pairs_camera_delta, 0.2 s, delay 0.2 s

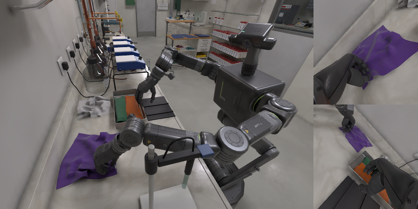R -53 -12 798, -2 82 57, -89 25 -39, 39, tips 14 20 124, 21 74 125, 4 74 126, -13 74 122, -27 77 109. L -186 233 587, -4 82 58, 100 2 4, 5, tips 15 -37 124, 21 -58 125, 4 -56 125, -12 -52 122, -28 -54 109. Base. Camera 547, 2 -82 -57

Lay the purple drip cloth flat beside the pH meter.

R: position x=+0 y=+0 z=+1 grip=+1 thumb thumb_x=+0 thumb_y=+0 thumb_z=+0 index index_x=+0 index_y=+0 index_z=+0 middle middle_x=+0 middle_y=+0 middle_z=+0 ring ring_x=+0 ring_y=-1 ring_z=+0 little little_x=+0 little_y=+0 little_z=+0 | L: position x=+18 y=+5 z=-3 rotation rx=-0.4 ry=-0.9 rz=-1.0 grip=+1 thumb thumb_x=+0 thumb_y=+0 thumb_z=+0 index index_x=+0 index_y=+0 index_z=+0 middle middle_x=+0 middle_y=+0 middle_z=+0 ring ring_x=+0 ring_y=+0 ring_z=+0 little little_x=+0 little_y=+0 little_z=+0 | base forward=+0 left=+0 turn_left=+0.0
